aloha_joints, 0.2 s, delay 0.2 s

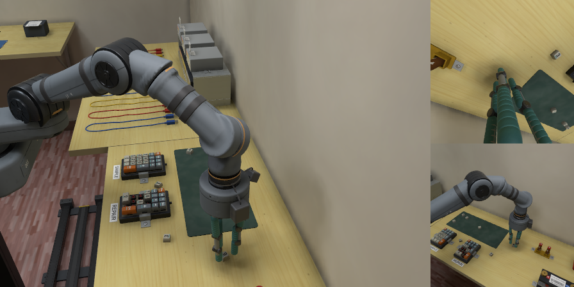R joints -5 40 57 67 -18 66 49, 601 -263 32, 0 0 -100, -98 21 0, 30. Torso joints 776. Base. Camera 486 -831 687, 14 83 -54, 98 -17 -1
[-0.083, 0.705, 0.996, 1.167, -0.312, 1.144, 0.850, 0.23, 0.776, 0.000, 0.000, 0.000]

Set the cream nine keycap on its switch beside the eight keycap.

[-0.089, 0.711, 1.013, 1.169, -0.303, 1.118, 0.859, 0.23, 0.776, 0.000, 0.000, 0.000]
